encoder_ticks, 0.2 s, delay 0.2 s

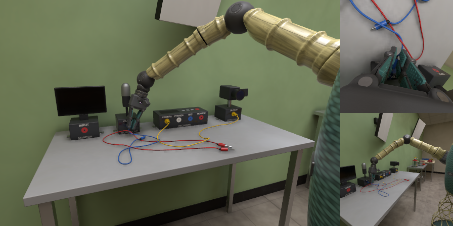R joints 122 21 24 77 -15 -43 36, 926 -196 60, 13 34 -93, 50 78 36, 11. Torso joints 547. Base. Camera 209 443 372, 58 -77 -26, -80 -60 0
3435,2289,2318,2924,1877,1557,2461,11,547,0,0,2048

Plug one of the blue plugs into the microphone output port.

3421,2289,2322,2897,1879,1545,2451,0,547,0,0,2048
